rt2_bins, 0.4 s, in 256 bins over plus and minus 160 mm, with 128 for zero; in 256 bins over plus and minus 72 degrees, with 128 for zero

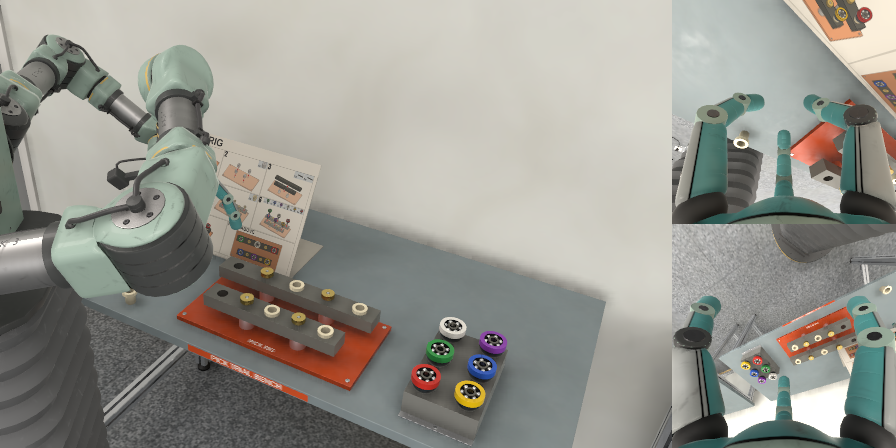R 383 14 446, 0 0 -100, 0 100 0, 142, tips 0 -82 147, 71 41 147, -71 41 147. L 269 561 109, 1 0 -100, 81 59 0, 52, tips 0 34 146, 29 -17 147, -29 -17 147. Base. Camera 512 -812 971, 10 85 -52, 100 -7 6

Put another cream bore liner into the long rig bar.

0 128 128 128 128 128 128 0 128 128 128 128 128 128 128 128 128 76 186 124 128 128 130 163 128 128 128 128 128 128 128 128 128 128 128 128
